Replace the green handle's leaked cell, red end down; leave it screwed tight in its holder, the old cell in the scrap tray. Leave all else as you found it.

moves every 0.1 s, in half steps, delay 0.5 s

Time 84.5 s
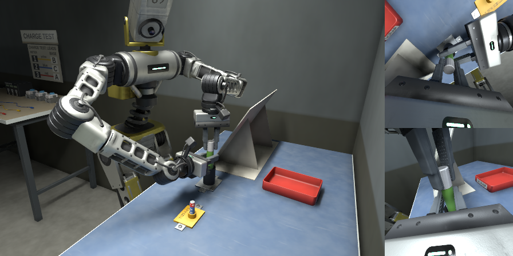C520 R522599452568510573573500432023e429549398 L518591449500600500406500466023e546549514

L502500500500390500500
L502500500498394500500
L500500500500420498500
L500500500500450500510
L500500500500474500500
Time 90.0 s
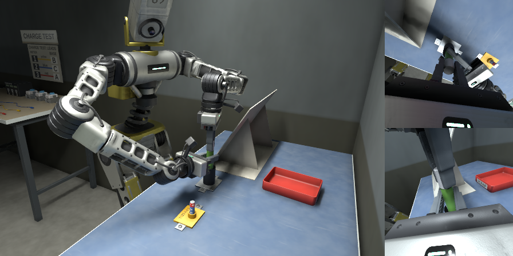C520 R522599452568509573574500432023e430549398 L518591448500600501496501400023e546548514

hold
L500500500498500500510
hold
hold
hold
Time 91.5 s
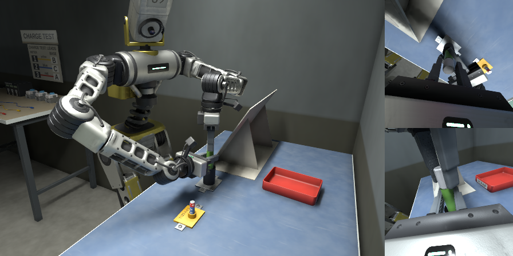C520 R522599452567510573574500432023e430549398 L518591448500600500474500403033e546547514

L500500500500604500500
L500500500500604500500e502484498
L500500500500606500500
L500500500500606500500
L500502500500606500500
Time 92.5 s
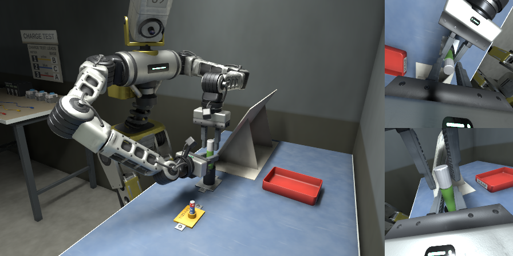C520 R522599452568510573574500432023e430549398 L518591448500600500423500563033e548541514

L500500498500582500500
L500500498500538500500
hold
hold
L500500500500500500467
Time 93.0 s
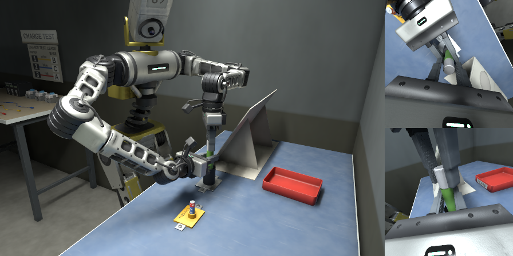C520 R522599452568510573574500432023e430549398 L518591448500600500519500598033e548539514

hold
hold
hold
L500500500498476500500
L500500500498434500500
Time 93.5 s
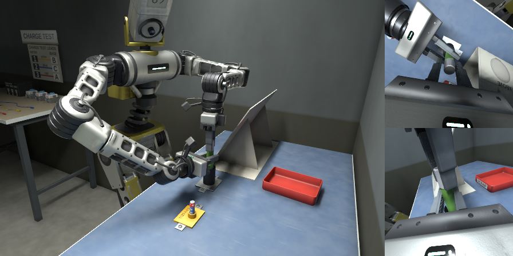C520 R522599452568510573574500432023e430549398 L518591448500600500528500596028e548539514

L500500500500404500500e500500500
L500498498500396500500
L500498500500396500500
L500498500500396500500
L500498500500394500500
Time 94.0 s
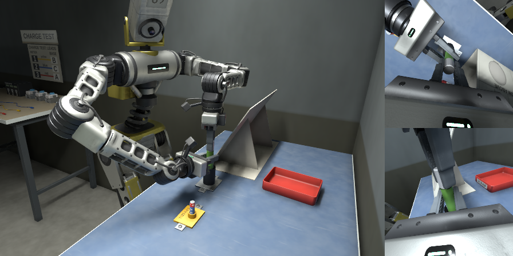C520 R522599452567510573574499432023e430549398 L518591448500600500505500600023e548540514

L500498500500394500500e500502500
L500498500500394500500
L500498500500394500500
L500498498500394500500
L500498500500396500500
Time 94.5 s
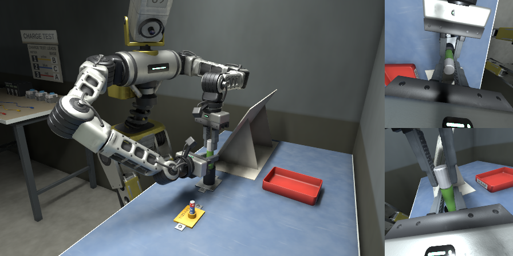C520 R522599452567510573574500432023e430549398 L518590448500600500419500559023e548541514

L500498500500396500500e498506498
L500498500500394500500
L500498500498394500500
L500498500498394500500
L500496500500394500500e498506500
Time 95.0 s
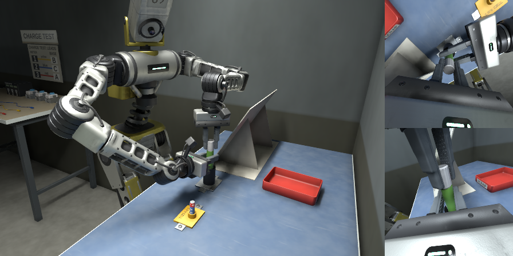C520 R522599452567509573574500432023e430549398 L518590448500600500407500464023e547543514

L500496498500396500500
L500496500498396500500
L500496500498394500500
L500494500500418500500
L498490500500462500500e499494496
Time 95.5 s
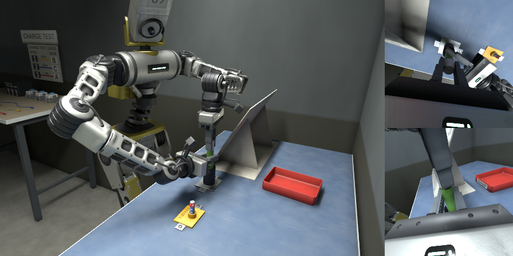C520 R522599452567510573574500432023e430549398 L518590448500600500479501402023e546546514

L500476500500490500500
L500464500e506472499
L500462500e506466497
L500470500e504472497
L500482500e504478501
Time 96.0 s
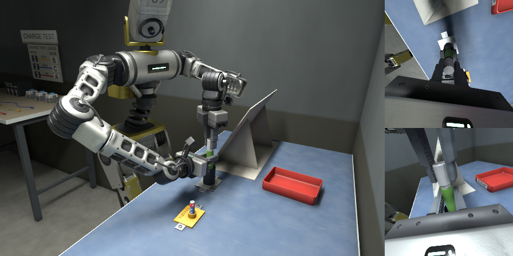C520 R522599452568510573574500432023e430549398 L518588448500600500553500415023e546548513

hold
hold
hold
R500500500500500502519 L510494511498500498500e512490512
L519486524495500497500e526474531
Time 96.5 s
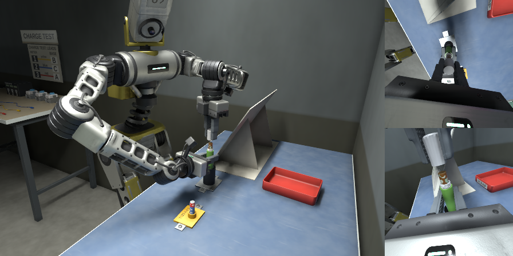C520 R522599452568510573574500432023e430549398 L518580448500600500553500415023e547540513

R502498500499504506500 L530474544491500493500e540474553
R502496498496510513500 L540466559487500492500
R502494498491520523500 L548460568484500490500
R504492497488526532500 L551458574484500488500
R501490496487530536500 L553456573484500488500
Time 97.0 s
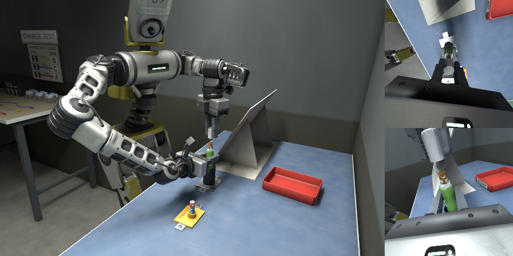C520 R522599452567510573574500432042e430549398 L520579451501600498553498415023e550538516

R501490496485532538500 L553456573486500488500
R499490494485532540500 L550458570486500490500
R497490494485532540500e518452498 L545462564486500490500
R497490494485534540500e526458500 L535472550491500491500e508488570
R495490495485532540500e520478499 L522482531495500495500e502488546
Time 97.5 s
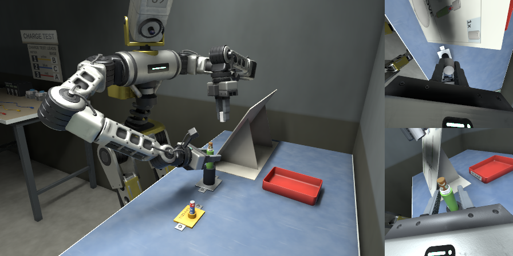C520 R523597452575532557558510419042e424541397 L533568469511598483552480417023e561534539

R495488493485532540500e551452507 L512490514498500498500
R491490495485532540500e571430514
R495486493485534538500
R491488493485534540500
R491486495487528536500
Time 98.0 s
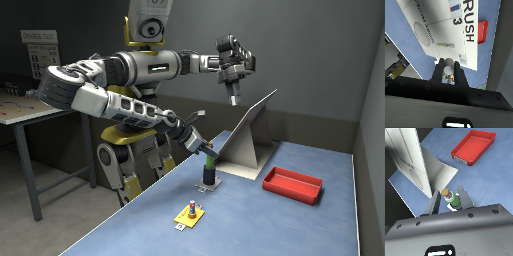C520 R522594450570566528525514404042e429531396 L544559484520594473550467420023e564531559

R492486497490524530500
R496488499493516519500
R498492500495508511460
R500498500499502504460
R500500498500500500460
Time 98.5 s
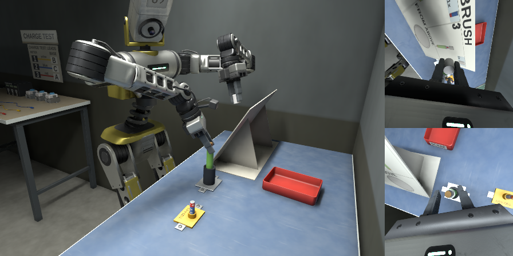C520 R519591449545590500492505400042e447515402 L544559485519594473550466420023e564531560

R500500498
hold
hold
R500490500
R500476500
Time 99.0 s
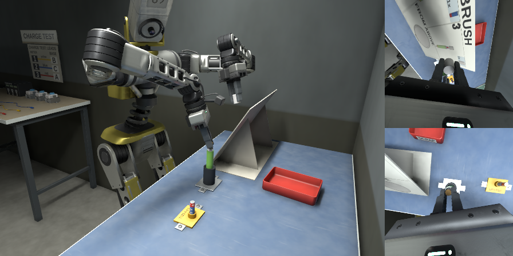C520 R519589449535593494484500401013e452511404 L544559485519594473550466420023e564531560

R502460500
R510450497
R529460490499500496500
R550478481499498494500
R573502472499496490500e525510507
R590518463498496488500e536520509
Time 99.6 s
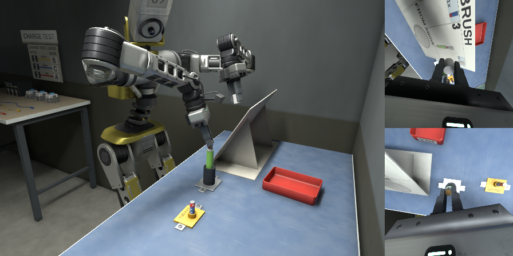C520 R519585448536593494484500401013e450509405 L544559485519594473550466420023e564531560

R597526460498496486500e542530510
R599528460498496486500e544536512
R602526462498496484500e547538516
R602528464500496484500e547540520
R599532472500496484500
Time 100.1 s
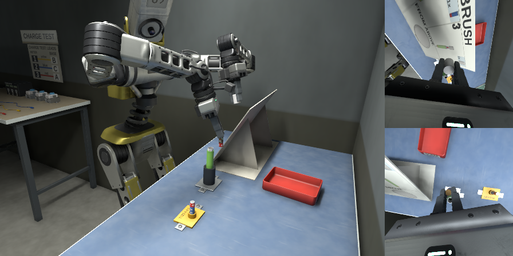C520 R534580442542591494486500401013e455509406 L544559485520594473550466420023e564531560

R597536485498496482500
R597540503497496480500
R597546515497496478500
R594548519497494478500
R586544520497494480500
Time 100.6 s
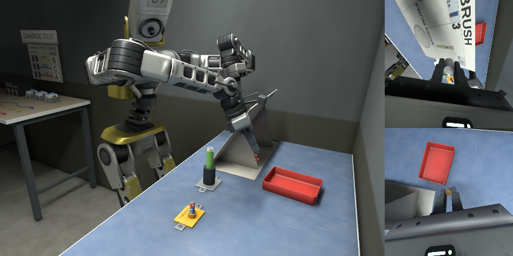C520 R559587433552585495489501401013e468520411 L544559485520594473550466420023e564531560

R565532515498496484500
R542520510498498488500
R519510505
R506504503
hold
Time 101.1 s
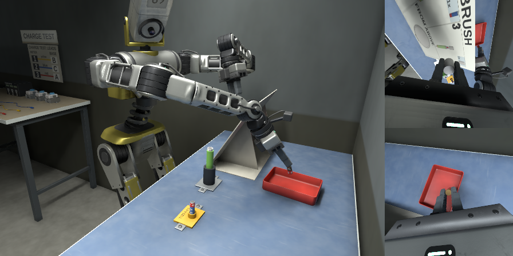C520 R585599435566575496494500400013e482536425 L544559485520594473550466420023e564531560

hold
hold
hold
R498508500
R498518502
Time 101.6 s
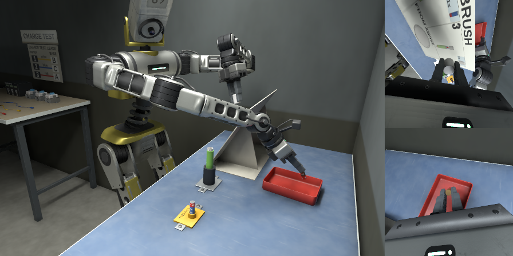C520 R592603436571570497495500400013e486541430 L544559485519594473550466420023e564531560

R498530502
R500538502
R500538500
R500534500
R500526500
R500518502500500500513
hold
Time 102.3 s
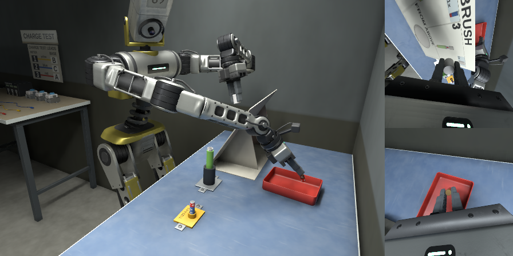C520 R592608437571571497495500400013e486545431 L544559485519594473550466420023e564531560

hold
hold
hold
hold
hold
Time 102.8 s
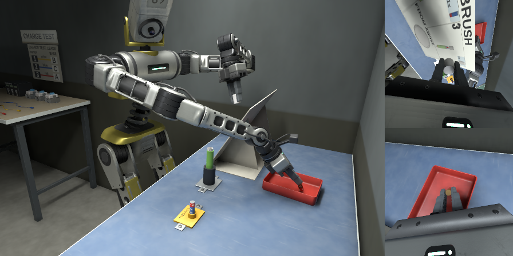C520 R592615437571570497495500400026e486549434 L544559485519594473550466420023e564531560

hold
R496488499e499482490
R490472499
R481452495500502498500
R472440488499506496500
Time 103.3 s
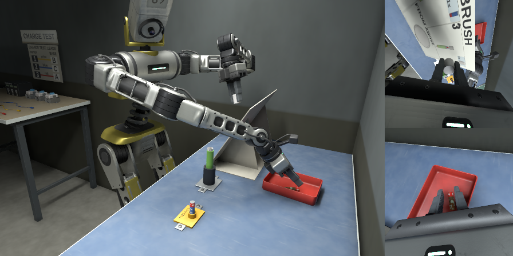C520 R592615437571571497495500400026e486549434 L544559485519594473550466420023e564531560

R458436472497514492500
R446438457492522489500
R435444442492528483500
R427450437491532481518
R416466447491530481500 L500500500500500498500
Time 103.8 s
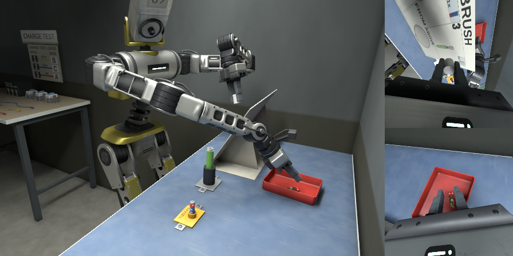C520 R589607436572570495494499400026e483540426 L544559485519594473550466420023e564531560

R408480460494524485500
R399496474494518489500
R394508480495516491500
R391514483495516491500
R391514483495516491500
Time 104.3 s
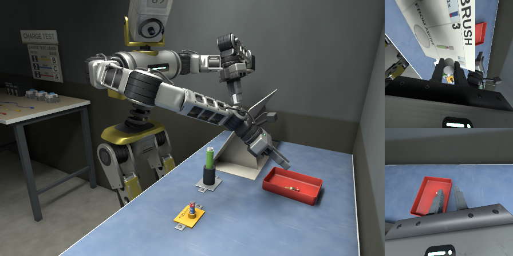C520 R572592423577558473471495405040e466534409 L544559485519594472550466420023e564531560

R391512483497516492500
R391512483497516492500
R391516483495516493500
R393520485495518491500
R403534485492522489500e452532503
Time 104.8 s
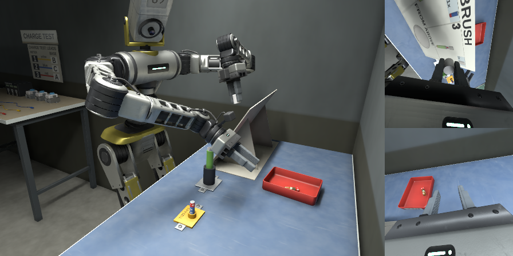C520 R544591417577547458455494411044e445539399 L544559485520594472549466420023e564531560

R415552484492524487500e475542510
R433570485492526485500
R446576487492528485500
R463562493492522489500
R475540495495514493500
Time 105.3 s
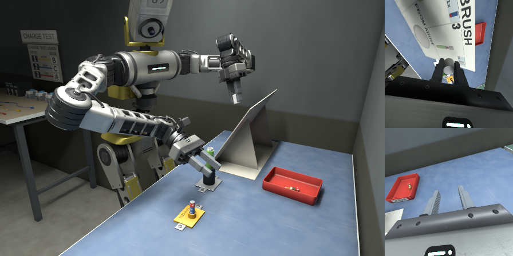C520 R514595413574538444441496419044e426546397 L544559485520594472549466420023e564531560

R488520498497508496500
hold
R500500498500500500500
hold
R500500500
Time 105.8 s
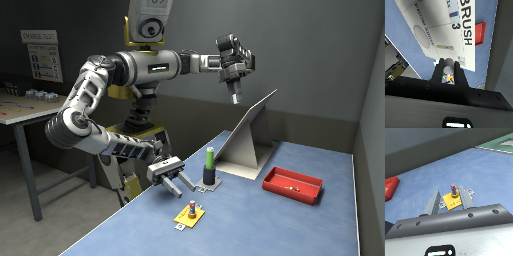C520 R499611410564525427425499434044e427560402 L544559485520594472549466420023e564531560

R502502500500500500488
R505504493
R510508486
R517512477
R524514470
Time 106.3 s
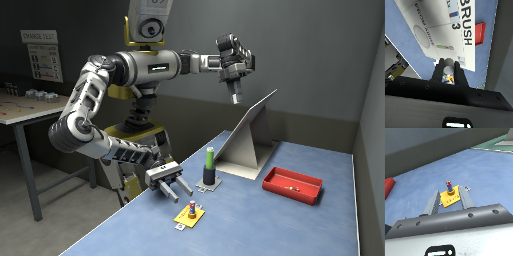C520 R498613410562524425423500436044e427561402 L544559485520594472549466420023e564531560

R526514468
R522510473
R514506482e510492497
R507502491
hold
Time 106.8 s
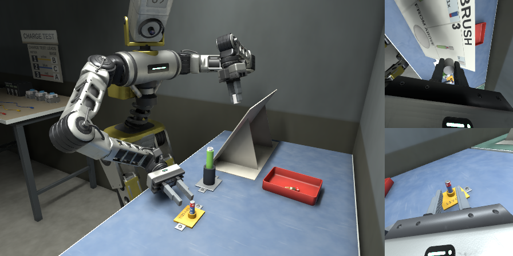C520 R501615406562524425423500436032e428561402 L544559485520594472549466420023e564531560

hold
R500500500500500500468
hold
hold
hold
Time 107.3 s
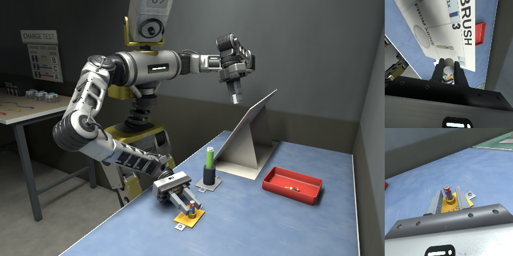C520 R505617400562524425423500436032e430560402 L544559485520594472549466420023e564531560

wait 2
R500492500
R500480500502500500500
R503464504507502491500
R505454509515502480500
R510448517527502460500
R513446522539504444500
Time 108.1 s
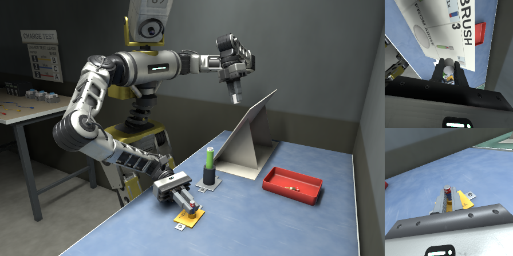C520 R505617400562524426423500436013e430559402 L544559485520594472549466420023e564531560

R516446526546504435500e482502500
R516446528549504431500e486506502
R516448530553504428500e493512505
R517452534555502430500e497516506
R518458540555498432500e501520508
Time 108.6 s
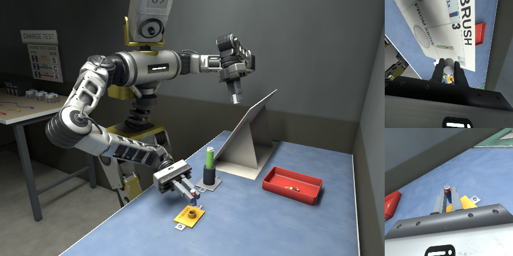C520 R507605403566521428425527439013e424557401 L544559485520594472549466420023e564531560

R516462546557496433500e503524510
R517464550559492433500e506526511
R517466552559490433500e508530515
R515470550560490435500e510532517
R515474552562488437500e513534518
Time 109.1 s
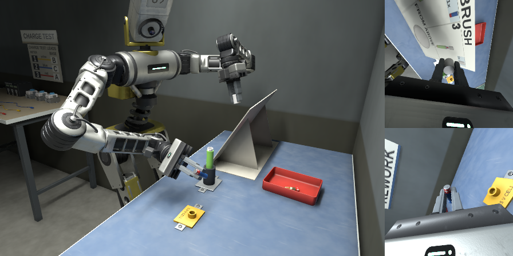C520 R511591412574509433464589472013e423560402 L544559485520594472549466420023e564531560

R514482555562484441500e513536520
R514492555565482443500e509538523
R512498555565480443500e510538527
R512504555565478445500e510536527
R511504553561476447500e510536529
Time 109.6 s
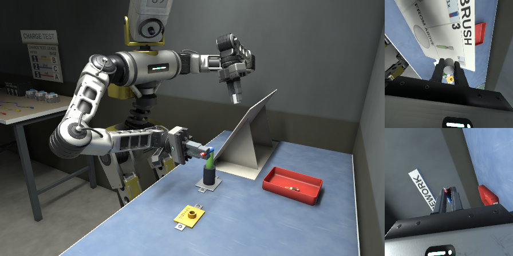C520 R516582425580495441525593526013e425569406 L544559485520594472549466420023e564531560

R509502547558478450500e510534529
R507502535543484462500e511526525
R505502523529490476500e508516517
R502502512515494490500
R499500504504498497500
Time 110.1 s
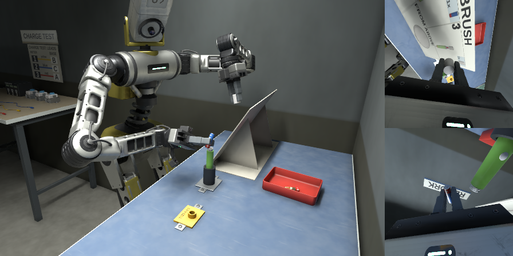C520 R519581440585483450553538576013e428579414 L544559485520594472549466420023e564531560

R500500500
hold
hold
R500502500
R498506500
